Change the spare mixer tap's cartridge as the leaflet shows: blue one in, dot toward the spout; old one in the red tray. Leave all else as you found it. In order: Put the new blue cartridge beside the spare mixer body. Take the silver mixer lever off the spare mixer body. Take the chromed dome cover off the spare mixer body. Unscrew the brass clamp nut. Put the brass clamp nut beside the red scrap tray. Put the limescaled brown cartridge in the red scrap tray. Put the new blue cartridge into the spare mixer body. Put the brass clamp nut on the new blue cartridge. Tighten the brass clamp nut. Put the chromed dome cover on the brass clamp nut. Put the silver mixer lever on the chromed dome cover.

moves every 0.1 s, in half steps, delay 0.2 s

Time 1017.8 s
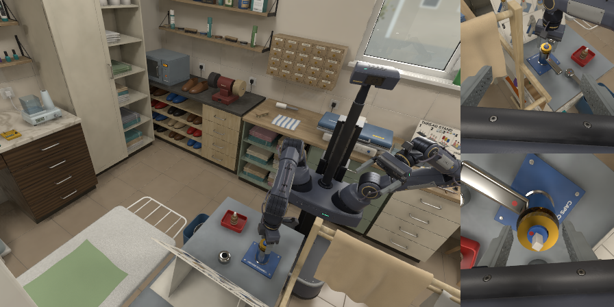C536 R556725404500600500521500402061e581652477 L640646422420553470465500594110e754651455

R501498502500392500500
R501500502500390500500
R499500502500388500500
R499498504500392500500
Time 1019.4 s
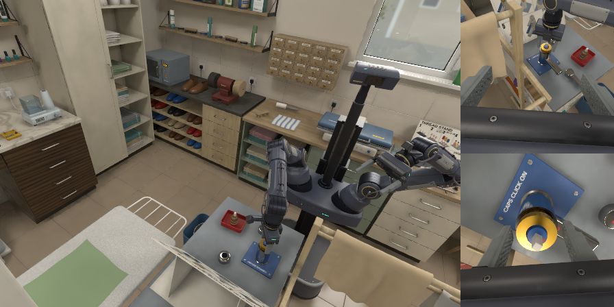C536 R556725404500600500480500598061e568657481 L640646422420553470465500594110e754651455

R501498504499390502500
R501500502500412500500
R499498502498454499500
hold
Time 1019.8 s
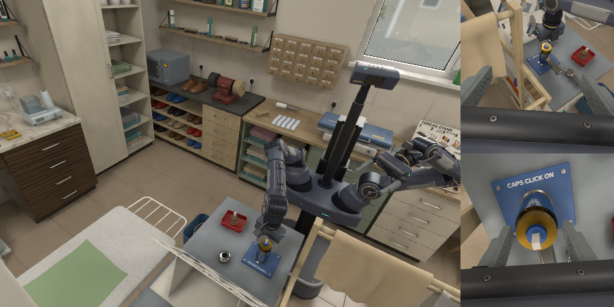C536 R556725404500600500417500556061e565658482 L640646422420553470465500594110e754651455

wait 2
R501500502500500500500
R501500502500500500460
R499498502500500500460
R499498502500500500460
hold
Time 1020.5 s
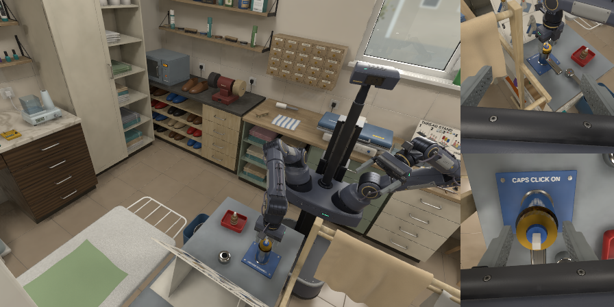C536 R556725404500600500411500546061e564659482 L640646422420553470465500594110e754651455

hold
R499498504500500500460
R499498504500508500490
R499498504500544500490
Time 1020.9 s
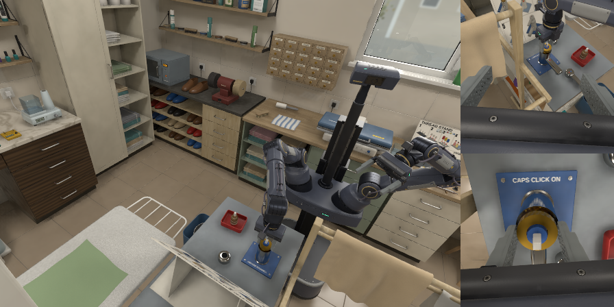C536 R556725404500600500411500546048e564659482 L640646422420553470465500594110e754651455

R499498504500584500490
R499498504500606500500
R499498504500608500500
R499498504500610500500
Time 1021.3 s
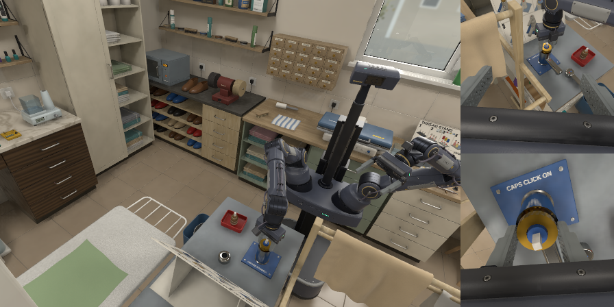C536 R556725404500600500429500570048e565658482 L640646422420553470465500594110e754651455

R499498504500610500500e510496495
R499498504500610500500
R499498504500612500500
R499498504500612500500
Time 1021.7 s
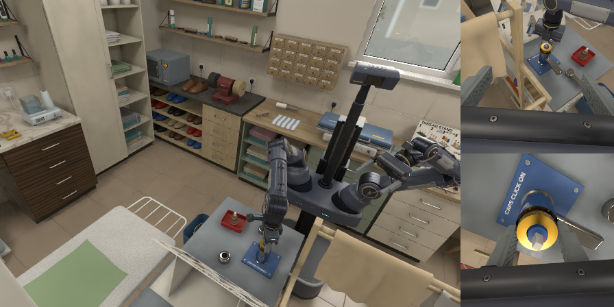C536 R557725404500600500508500600048e568656482 L640646422420553470465500594110e754651455

R499498504500612500500
R499498504500610500500
R498498506500610500500
R498498506500610500500
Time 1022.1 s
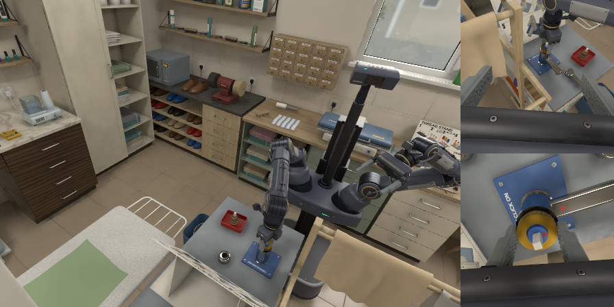C536 R556725404500600500576500565048e571655481 L640646422420553470465500594110e754651455

R498498506501610498500
R498498506501610498500
R500498506500612500500
R500498506501610498500
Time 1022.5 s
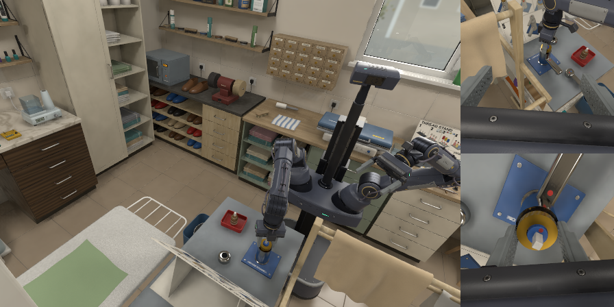C536 R556725404500600500600500492048e574653480 L640646422420553470465500594110e754651455

R501498504501612498500
R501498504501612498500
R501498504501612498500
R501498504501612498500
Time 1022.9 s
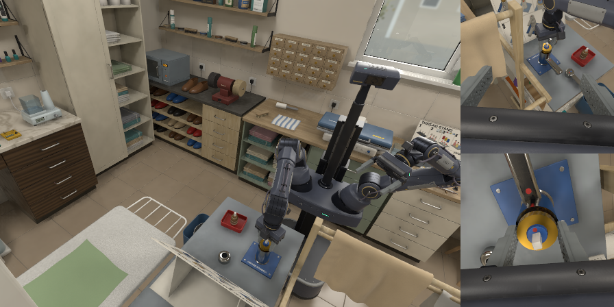C536 R556725404500600500566500424048e578652478 L640646422420553470465500594110e754651455

R501498504500610500500
R501498504500610500500
R501498504500612500500
R501498504500610500500
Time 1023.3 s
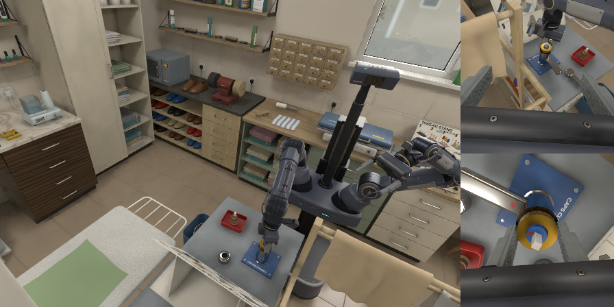C536 R556725404500600500492500400048e582652477 L640646422420553470465500594110e754651455

R501498504500612500500
R501498504500610500500
R501498504500610500500
R501498504500610500500
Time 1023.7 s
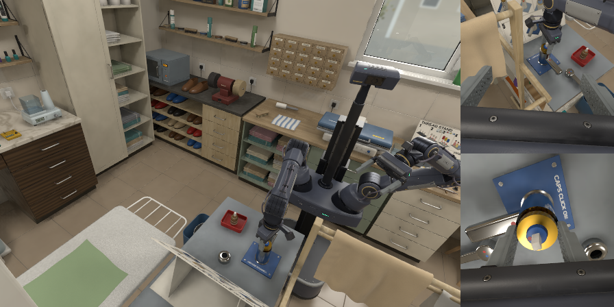C536 R556725404500600500431500428048e586652475 L640646422420553470465500594110e754651455

R501498504500604500500
R499498504500566500500
R499498504500528500500
hold
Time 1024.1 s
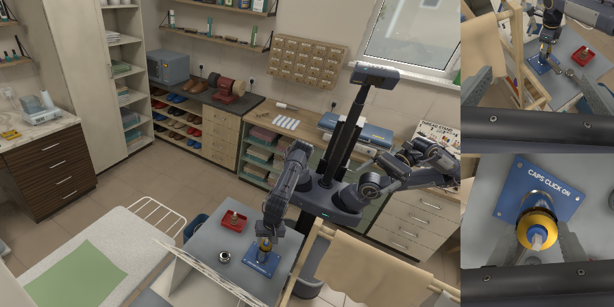C536 R556725404500600500400500496048e590652474 L640646422420553470465500594110e754651455

hold
R499498504500498500513
hold
hold
hold
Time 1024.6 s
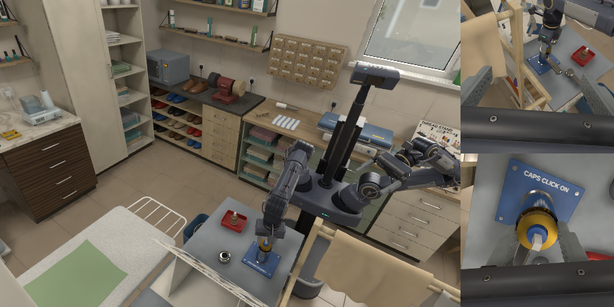C536 R556725404500600500400500508048e591652474 L640646422420553470465500594110e754651455

R501500502500494500500
R502500501500458500500
R499498502500416500500
R499498502500392500500
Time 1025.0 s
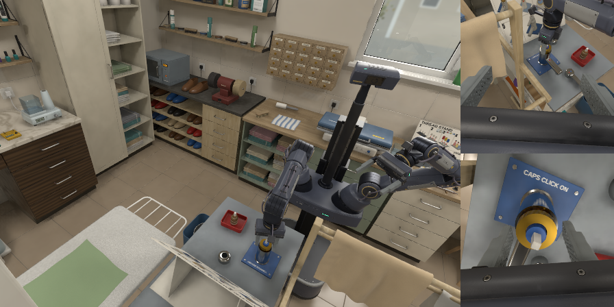C536 R556725404500600500400500507061e590652474 L640646422420553470465500594110e754651455

R499498504500390500500
R499498502500392500500
R499498504498392499500
R499498502498390499500
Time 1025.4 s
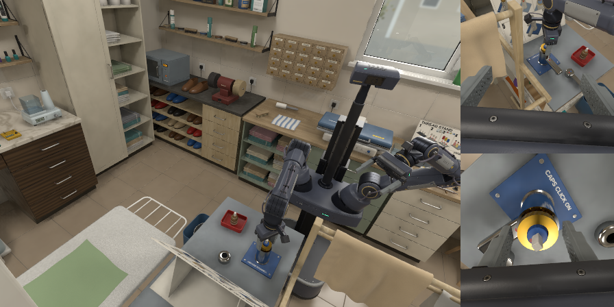C536 R556726404500600500413500451061e587652475 L640646422420553470465500594110e754651455

R499498502500390500500
R499500502500390500500
R501500502500392500500
R499498504500392500500
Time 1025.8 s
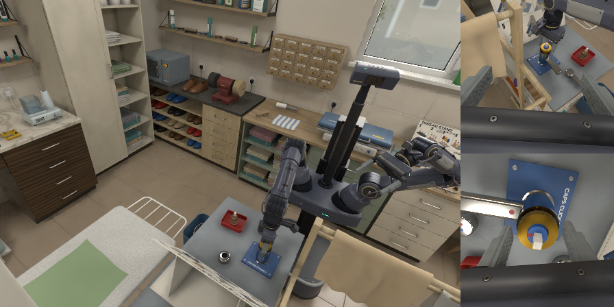C536 R556725404500600500473500404061e583651477 L640646422420553470465500594110e754651455

R499498502500390500500
R499498502500390500500
R501498502500390500500
R499498504500388500500
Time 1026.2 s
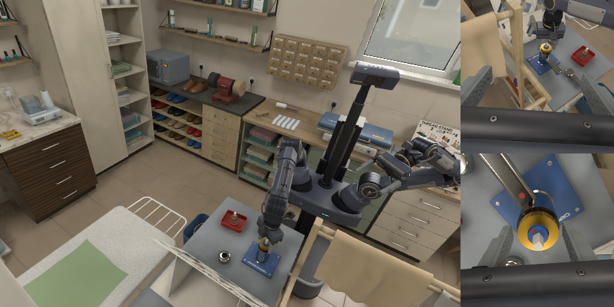C536 R556725404500600500548500413061e579652478 L640646422420553470465500594110e754651455

R499500504500390500500
R499500502500390500500
R501498502500390500500
R499498502500390500500
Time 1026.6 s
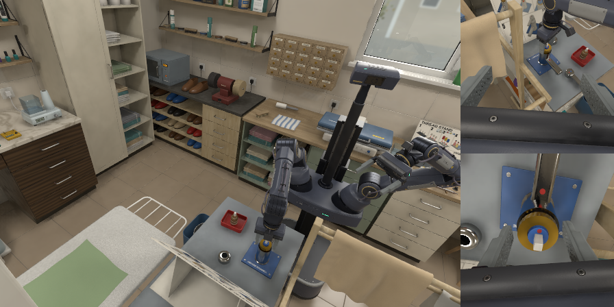C536 R556726404500600500598500481061e575653479 L640646422420553470465500594110e754651455

R499498502500392500500
R499500502500392500500
R501500502498390499500
R501498502498388499500
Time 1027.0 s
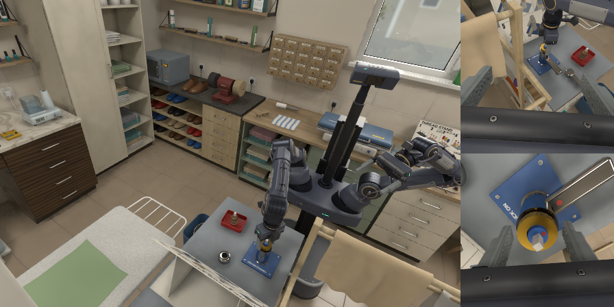C536 R556725404500600500583500556061e572655480 L640646422420553470465500594110e754651455

R499498504500390500500
R499498502500390500500
R499500502500388500500
R501498502498390499500
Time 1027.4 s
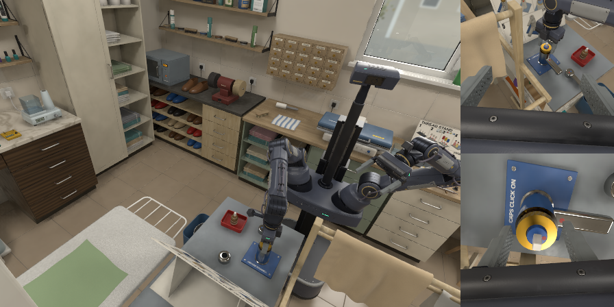C536 R556725404500600500519500598061e569656481 L640646422420553470465500594110e754651455

R501498502500392500500
R499498502500390500500
R499500502500398500500
R499500504498434499500
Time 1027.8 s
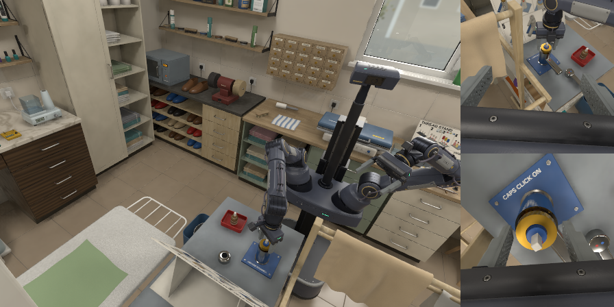C536 R556726404500600500452500588061e566658482 L640646422420553470465500594110e754651455

R499498504498472499500
R501498502
hold
R501498502500500500460
